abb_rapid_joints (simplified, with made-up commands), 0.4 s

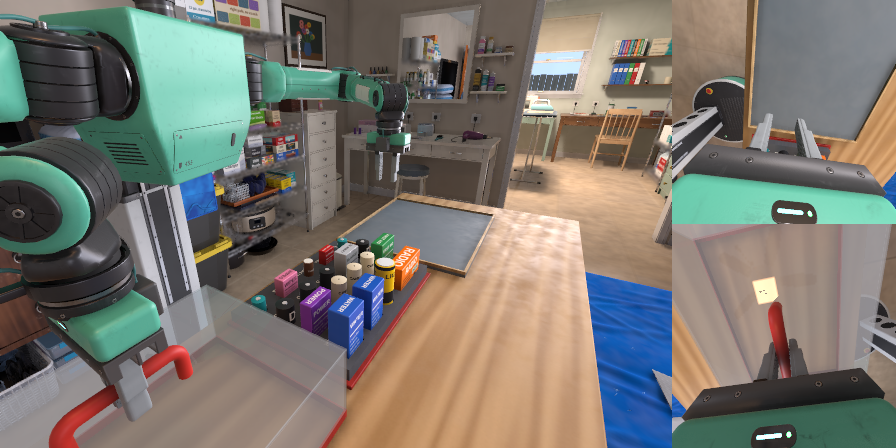R joints 77 95 -93 128 -99 77 -41, 364 -462 332, 0 1 -100, -97 26 0, 16. L joints 86 62 -93 121 85 -85 -46, 483 288 372, 0 0 -100, 97 -26 0, 34. Torso joints 667. Camera 627 -613 608, -29 87 -39, 95 31 -1
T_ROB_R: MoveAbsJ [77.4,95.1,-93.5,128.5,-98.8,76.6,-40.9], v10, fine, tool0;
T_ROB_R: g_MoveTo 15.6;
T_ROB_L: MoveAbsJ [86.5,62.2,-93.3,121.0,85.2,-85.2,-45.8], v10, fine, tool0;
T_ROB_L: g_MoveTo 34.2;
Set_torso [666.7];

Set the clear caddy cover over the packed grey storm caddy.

T_ROB_R: MoveAbsJ [77.5,95.1,-93.4,128.6,-98.8,76.7,-40.7], v10, fine, tool0;
T_ROB_R: g_MoveTo 9.0;
T_ROB_L: MoveAbsJ [87.9,64.4,-94.6,118.6,85.9,-84.7,-50.4], v80, fine, tool0;
